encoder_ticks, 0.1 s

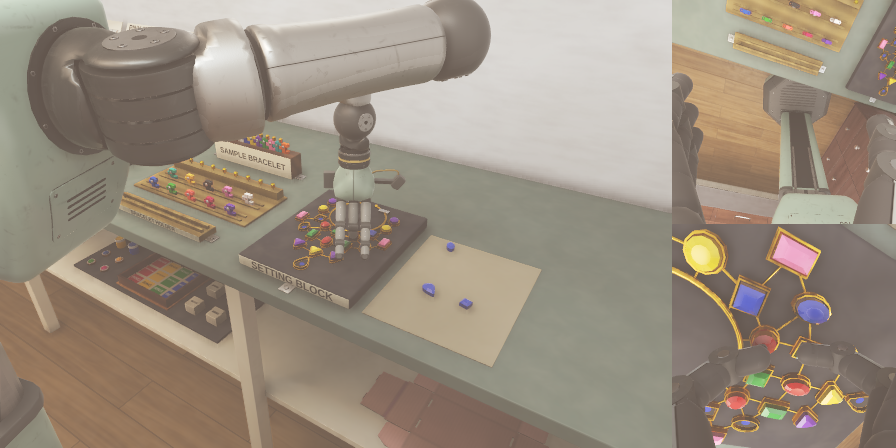R joints 97 47 -116 99 -73 4 -55, 493 -302 42, -10 -3 -99, -95 -28 11, 18, tips 0 -19 129, 23 101 131, 0 17 131, -23 103 129. L joints 152 5 -140 72 -85 69 -139, 542 142 494, 0 0 -100, 0 -100 0, 126, tips 0 76 145, 23 -74 147, 0 -74 147, -23 -74 147. Torso joints 729. Base. Camera -313 -558 589, 80 29 -53, 33 -94 -1
3146,2584,725,3178,1218,2097,1421,18,0,-19,129,23,101,131,0,17,131,-23,103,129,3776,2102,458,2872,1084,2830,467,126,0,76,145,23,-74,147,0,-74,147,-23,-74,147,729,0,0,2048

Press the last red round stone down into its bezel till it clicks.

3135,2585,723,3177,1225,2089,1420,18,0,-19,129,23,103,129,0,17,131,-23,102,130,3776,2101,456,2871,1084,2831,466,126,0,76,145,23,-74,147,0,-74,147,-23,-74,147,729,0,0,2048
